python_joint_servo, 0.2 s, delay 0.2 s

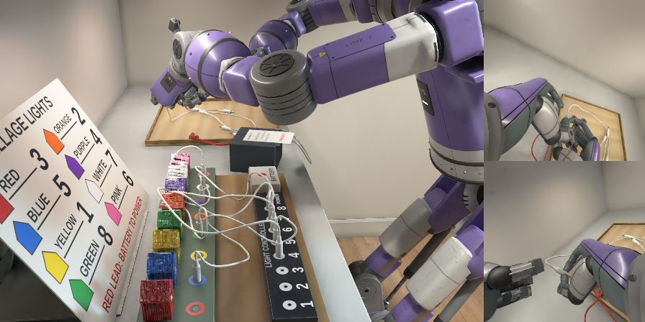R joints 96 66 -99 121 0 -64 166, 568 -248 123, 69 43 -58, 53 -85 -1, 0, tips 18 37 106, 19 56 107, 7 45 62, -11 43 55. L joints 95 3 -72 71 62 -52 108, 575 -227 168, -17 -88 -44, -81 -13 58, 13, tips 17 -27 106, 18 -67 107, 7 -44 74, -10 -40 66. Torso joints 423. Base. Camera 464 893 465, -4 -92 -40, -100 5 -1
right.servo_j([1.676, 1.147, -1.720, 2.104, 0.002, -1.121, 2.894])
right.gripper.move(0.000)
right.move_thumb(0.018, 0.037, 0.106)
right.move_index(0.019, 0.056, 0.107)
right.move_middle(0.007, 0.045, 0.062)
right.move_ring(-0.011, 0.043, 0.055)
left.servo_j([1.663, 0.052, -1.262, 1.237, 1.091, -0.907, 1.890])
left.gripper.move(0.013)
left.move_thumb(0.017, -0.027, 0.106)
left.move_index(0.018, -0.067, 0.107)
left.move_middle(0.007, -0.044, 0.074)
left.move_ring(-0.010, -0.040, 0.066)
torso.move(0.423)
base.move(0.000, 0.000, 0.000)

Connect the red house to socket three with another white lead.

right.servo_j([1.676, 1.148, -1.720, 2.104, 0.001, -1.120, 2.895])
right.move_thumb(0.019, 0.053, 0.098)
right.move_index(0.024, 0.037, 0.090)
left.servo_j([1.648, -0.023, -1.271, 1.125, 1.119, -0.900, 1.832])
left.move_index(0.017, -0.066, 0.107)
left.move_ring(-0.010, -0.041, 0.065)
